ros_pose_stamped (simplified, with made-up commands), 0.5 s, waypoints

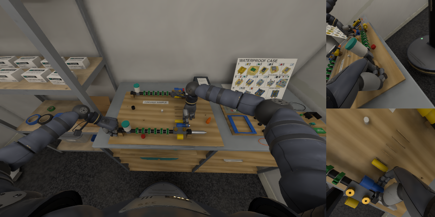R 477 -128 67, -79 -1 -62, 62 -4 -79, 15, tips 15 34 124, 23 63 125, 7 63 125, -10 43 57, -21 42 52. L 432 308 16, 0 0 -100, 0 100 0, 0, tips 35 -65 102, 20 -42 64, 6 -41 63, -10 -37 59, -22 -37 55. Base. Head 2 50. Camera 127 2 630, 64 2 -77, 3 -100 0
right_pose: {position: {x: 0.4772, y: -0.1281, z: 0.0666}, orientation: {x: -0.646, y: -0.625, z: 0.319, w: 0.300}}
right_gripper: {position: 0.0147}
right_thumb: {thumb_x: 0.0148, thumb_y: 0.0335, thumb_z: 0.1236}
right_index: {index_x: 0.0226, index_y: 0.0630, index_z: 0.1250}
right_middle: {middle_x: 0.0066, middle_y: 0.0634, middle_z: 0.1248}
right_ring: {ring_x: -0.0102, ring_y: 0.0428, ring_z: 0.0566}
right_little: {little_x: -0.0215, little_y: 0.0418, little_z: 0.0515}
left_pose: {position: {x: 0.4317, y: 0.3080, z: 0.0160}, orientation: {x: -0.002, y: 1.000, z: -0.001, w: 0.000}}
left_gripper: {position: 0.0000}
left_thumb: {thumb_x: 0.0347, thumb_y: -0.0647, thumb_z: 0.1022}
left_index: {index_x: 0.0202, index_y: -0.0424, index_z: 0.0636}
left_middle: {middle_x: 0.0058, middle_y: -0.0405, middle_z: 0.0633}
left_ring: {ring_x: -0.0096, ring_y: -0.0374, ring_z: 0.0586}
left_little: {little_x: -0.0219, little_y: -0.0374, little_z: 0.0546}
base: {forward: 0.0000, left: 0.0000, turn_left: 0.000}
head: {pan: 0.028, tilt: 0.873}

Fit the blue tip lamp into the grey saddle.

right_pose: {position: {x: 0.4761, y: -0.1166, z: 0.0671}, orientation: {x: -0.645, y: -0.626, z: 0.317, w: 0.303}}
right_gripper: {position: 0.0001}
right_thumb: {thumb_x: 0.0227, thumb_y: 0.0801, thumb_z: 0.0940}
right_index: {index_x: 0.0197, index_y: 0.0357, index_z: 0.1129}
right_middle: {middle_x: 0.0046, middle_y: 0.0381, middle_z: 0.1110}
right_ring: {ring_x: -0.0106, ring_y: 0.0421, ring_z: 0.0561}
right_little: {little_x: -0.0215, little_y: 0.0418, little_z: 0.0506}
left_pose: {position: {x: 0.4320, y: 0.3039, z: 0.0158}, orientation: {x: -0.002, y: 1.000, z: -0.001, w: 0.000}}
left_thumb: {thumb_x: 0.0347, thumb_y: -0.0656, thumb_z: 0.1022}
left_index: {index_x: 0.0205, index_y: -0.0417, index_z: 0.0637}
left_middle: {middle_x: 0.0052, middle_y: -0.0404, middle_z: 0.0643}
left_ring: {ring_x: -0.0096, ring_y: -0.0374, ring_z: 0.0585}
left_little: {little_x: -0.0213, little_y: -0.0377, little_z: 0.0547}
head: {pan: 0.030, tilt: 0.873}
